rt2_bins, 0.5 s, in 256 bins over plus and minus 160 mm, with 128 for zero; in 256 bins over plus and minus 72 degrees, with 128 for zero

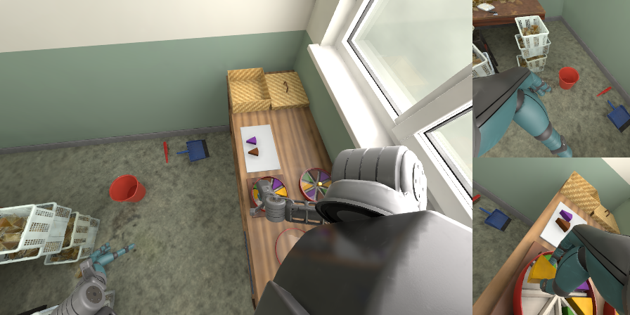R 195 -278 93, 0 -1 -100, 62 -79 1, 17, tips 15 24 124, 15 67 126, 7 45 66, -10 42 59. L 537 195 230, 9 -58 -81, -81 -52 29, 96, tips 15 12 123, 21 -106 124, 4 -106 125, -13 -107 122. Base. Camera 192 -52 909, 22 -37 -90, -86 -52 0

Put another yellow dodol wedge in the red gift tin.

0 128 127 100 130 127 127 250 128 128 128 128 128 128 128 128 128 128 128 128 128 128 128 128 128 128 0 128 128 128 128 128 128 128 128 128 128 128 128 128 128 128
